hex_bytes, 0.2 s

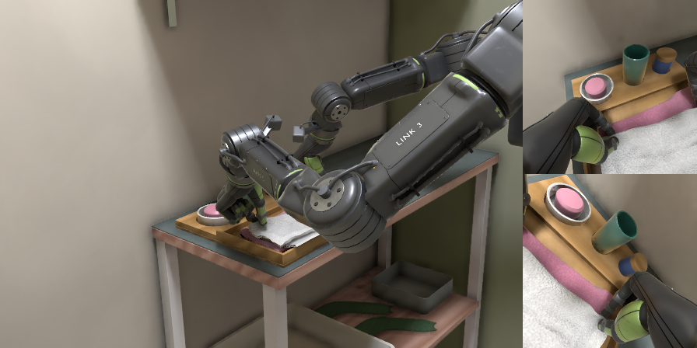R 99 498 1303, 28 96 -3, -72 23 65, 1, tips 14 30 126, 18 46 124, 7 45 63, -10 43 56, -22 42 51. L -22 497 1162, 44 88 17, 72 -23 -65, 0, tips 16 -43 123, 16 -59 124, 7 -44 63, -10 -43 56, -22 -42 51. Base. Camera 544, -1 33 95, 100 4 0

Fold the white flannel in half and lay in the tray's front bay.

8068FA8058377FE7F8FFF8008008008008008008008008008008008008008008007FB71D8007DB8097D8FFF800800800800800800800800800800800800800800800800800800
